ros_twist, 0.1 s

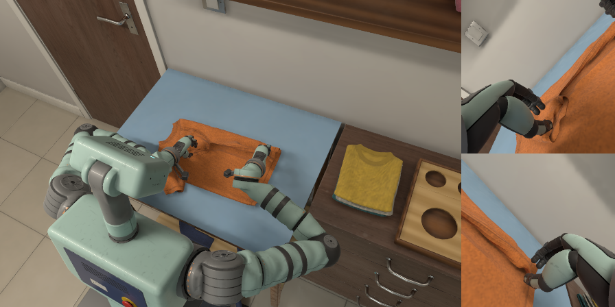R 557 -125 46, 40 2 -92, 92 4 40, 19, tips 13 23 104, 17 56 105, 3 55 105. L 485 117 48, 39 2 -92, -92 -5 -39, 20, tips 13 -23 104, 18 -55 105, 4 -55 105. Base. Camera -55 -434 1125, 45 32 -83, 46 -88 -10

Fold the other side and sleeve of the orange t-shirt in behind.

right_twist: {linear: {x: -0.046, y: -0.009, z: 0.054}, angular: {x: -0.02, y: 0.21, z: 0.02}}
right_gripper: {position: 0.020}
right_thumb: {thumb_x: 0.000, thumb_y: 0.000, thumb_z: 0.000}
right_index: {index_x: 0.000, index_y: 0.000, index_z: 0.000}
right_middle: {middle_x: 0.000, middle_y: 0.000, middle_z: 0.000}
left_twist: {linear: {x: -0.045, y: -0.005, z: 0.059}, angular: {x: 0.02, y: 0.25, z: -0.01}}
left_gripper: {position: 0.020}
left_thumb: {thumb_x: 0.000, thumb_y: 0.000, thumb_z: 0.000}
left_index: {index_x: 0.000, index_y: 0.000, index_z: 0.000}
left_middle: {middle_x: 0.000, middle_y: 0.000, middle_z: 0.000}
cmd_vel: {linear: {x: 0.000, y: 0.000}, angular: {z: 0.00}}
